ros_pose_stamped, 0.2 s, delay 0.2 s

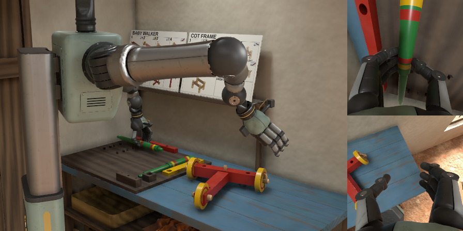R 606 -263 302, 64 -2 -77, 6 -100 8, 65, tips 0 -42 145, 23 41 147, 0 41 147, -23 41 147. L 463 694 61, 19 7 -98, -90 -39 -20, 25, tips 0 21 144, 23 -21 146, 0 -21 147, -23 -22 147. Base. Camera -228 -1432 731, 37 90 -23, 93 -38 0
right_pose: {position: {x: 0.6058, y: -0.2630, z: 0.3025}, orientation: {x: 0.939, y: 0.043, z: 0.340, w: 0.025}}
right_gripper: {position: 0.0651}
right_thumb: {thumb_x: 0.0000, thumb_y: -0.0422, thumb_z: 0.1447}
right_index: {index_x: 0.0230, index_y: 0.0407, index_z: 0.1467}
right_middle: {middle_x: 0.0000, middle_y: 0.0406, middle_z: 0.1466}
right_ring: {ring_x: -0.0230, ring_y: 0.0406, ring_z: 0.1471}
left_pose: {position: {x: 0.4632, y: 0.6944, z: 0.0611}, orientation: {x: -0.831, y: 0.547, z: -0.058, w: 0.082}}
left_gripper: {position: 0.0248}
left_thumb: {thumb_x: 0.0000, thumb_y: 0.0210, thumb_z: 0.1442}
left_index: {index_x: 0.0230, index_y: -0.0212, index_z: 0.1464}
left_middle: {middle_x: 0.0000, middle_y: -0.0215, middle_z: 0.1467}
left_ring: {ring_x: -0.0230, ring_y: -0.0218, ring_z: 0.1466}
base: {forward: 0.0000, left: 0.0000, turn_left: 0.000}

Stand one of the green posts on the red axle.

right_pose: {position: {x: 0.6052, y: -0.2635, z: 0.3027}, orientation: {x: 0.939, y: 0.042, z: 0.340, w: 0.024}}
right_gripper: {position: 0.0662}
right_thumb: {thumb_x: 0.0000, thumb_y: -0.0431, thumb_z: 0.1446}
right_index: {index_x: 0.0230, index_y: 0.0410, index_z: 0.1468}
right_middle: {middle_x: 0.0000, middle_y: 0.0410, middle_z: 0.1466}
right_ring: {ring_x: -0.0230, ring_y: 0.0405, ring_z: 0.1471}
left_pose: {position: {x: 0.4515, y: 0.6461, z: 0.1035}, orientation: {x: -0.777, y: 0.611, z: -0.101, w: 0.113}}
left_gripper: {position: 0.0099}
left_thumb: {thumb_x: 0.0000, thumb_y: -0.0013, thumb_z: 0.1347}
left_index: {index_x: 0.0230, index_y: -0.0086, index_z: 0.1425}
left_middle: {middle_x: 0.0000, middle_y: -0.0078, middle_z: 0.1425}
left_ring: {ring_x: -0.0230, ring_y: -0.0084, ring_z: 0.1426}
